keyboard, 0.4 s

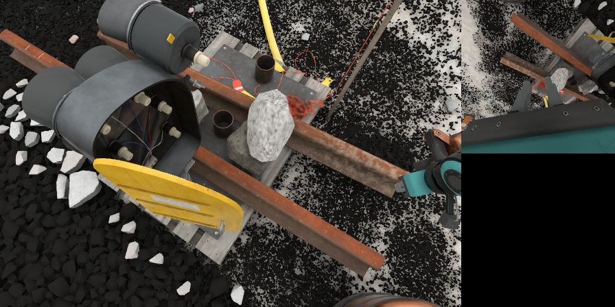R 417 720 196, 2 99 15, -97 5 -22, 28. Camera 1743, -1 93 36, 100 1 0

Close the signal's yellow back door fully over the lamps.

> a85 f37 s30 i9 q2
